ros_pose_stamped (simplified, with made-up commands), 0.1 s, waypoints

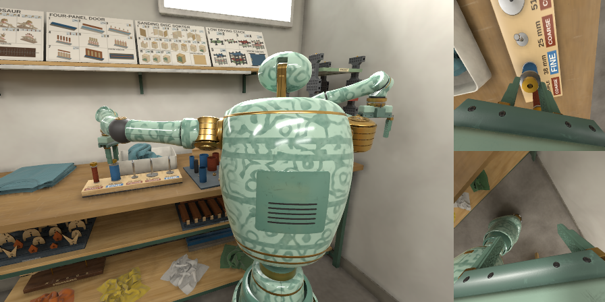R 319 -419 267, 0 0 -100, 0 -100 0, 110. L 327 747 137, 0 0 -100, -100 5 0, 38. Base. Camera -638 124 445, 96 7 -26, 7 -100 -1
right_pose: {position: {x: 0.3189, y: -0.4185, z: 0.2668}, orientation: {x: 1.000, y: 0.000, z: 0.000, w: 0.000}}
right_gripper: {position: 0.1100}
left_pose: {position: {x: 0.3270, y: 0.7470, z: 0.1372}, orientation: {x: -0.691, y: 0.723, z: 0.001, w: 0.001}}
left_gripper: {position: 0.0382}
base: {forward: 0.0000, left: 0.0000, turn_left: 0.000}

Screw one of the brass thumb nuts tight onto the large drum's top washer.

right_pose: {position: {x: 0.3186, y: -0.4186, z: 0.2668}, orientation: {x: 1.000, y: 0.000, z: 0.000, w: 0.000}}
left_pose: {position: {x: 0.3263, y: 0.7461, z: 0.1379}, orientation: {x: -0.760, y: 0.650, z: 0.001, w: 0.000}}
base: {forward: -0.0002, left: -0.0004, turn_left: -0.001}
